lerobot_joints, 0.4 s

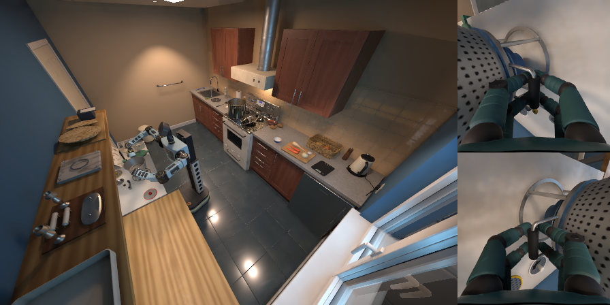R joints 65 98 -74 108 127 -69 -78, 391 -358 95, 12 59 -80, 17 78 60, 8, tips 19 -10 131, 19 14 131, -19 15 131, -19 -11 131. L joints 90 16 -97 86 -65 53 137, 443 -122 94, -14 -59 -80, 18 78 -60, 0, tips 19 4 130, 19 -4 129, -19 -3 129, -19 5 130. Torso joints 675. Base. Camera 566 1280 1330, -56 -51 -66, -67 74 0
{"right_j1.pos": 65.0, "right_j2.pos": 98.4, "right_j3.pos": -74.4, "right_j4.pos": 108.4, "right_j5.pos": 126.8, "right_j6.pos": -68.8, "right_j7.pos": -77.6, "right_grip.pos": 7, "right_thumb_x.pos": 18.6, "right_thumb_y.pos": -10.1, "right_thumb_z.pos": 131.2, "right_index_x.pos": 18.6, "right_index_y.pos": 14.1, "right_index_z.pos": 131.3, "right_middle_x.pos": -18.6, "right_middle_y.pos": 14.5, "right_middle_z.pos": 130.7, "right_ring_x.pos": -18.6, "right_ring_y.pos": -11.3, "right_ring_z.pos": 131.1, "left_j1.pos": 90.1, "left_j2.pos": 15.8, "left_j3.pos": -97.4, "left_j4.pos": 86.0, "left_j5.pos": -65.1, "left_j6.pos": 52.6, "left_j7.pos": 137.1, "left_grip.pos": 0, "left_thumb_x.pos": 19.0, "left_thumb_y.pos": 4.0, "left_thumb_z.pos": 129.7, "left_index_x.pos": 18.6, "left_index_y.pos": -4.5, "left_index_z.pos": 129.4, "left_middle_x.pos": -18.6, "left_middle_y.pos": -3.3, "left_middle_z.pos": 129.2, "left_ring_x.pos": -18.6, "left_ring_y.pos": 5.3, "left_ring_z.pos": 129.7, "t1.pos": 674.7, "forward.pos": 0.0, "left.pos": 0.0, "turn_left.pos": 0.0}

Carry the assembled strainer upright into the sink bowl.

{"right_j1.pos": 65.0, "right_j2.pos": 98.5, "right_j3.pos": -74.5, "right_j4.pos": 108.6, "right_j5.pos": 126.7, "right_j6.pos": -68.6, "right_j7.pos": -77.6, "right_grip.pos": 0, "right_thumb_x.pos": 18.6, "right_thumb_y.pos": -7.9, "right_thumb_z.pos": 131.4, "right_index_x.pos": 18.6, "right_index_y.pos": 5.9, "right_index_z.pos": 131.3, "right_middle_x.pos": -18.6, "right_middle_y.pos": 8.3, "right_middle_z.pos": 131.1, "right_ring_x.pos": -18.6, "right_ring_y.pos": -3.7, "right_ring_z.pos": 131.1, "left_j1.pos": 90.2, "left_j2.pos": 15.9, "left_j3.pos": -97.3, "left_j4.pos": 86.2, "left_j5.pos": -65.0, "left_j6.pos": 52.8, "left_j7.pos": 137.2, "left_grip.pos": 0, "left_thumb_x.pos": 18.8, "left_thumb_y.pos": -22.8, "left_thumb_z.pos": 110.3, "left_index_x.pos": 18.6, "left_index_y.pos": 32.0, "left_index_z.pos": 97.7, "left_middle_x.pos": -18.6, "left_middle_y.pos": 32.5, "left_middle_z.pos": 98.4, "left_ring_x.pos": -18.6, "left_ring_y.pos": -31.9, "left_ring_z.pos": 97.8, "t1.pos": 674.8, "forward.pos": 0.0, "left.pos": 0.1, "turn_left.pos": 0.0}
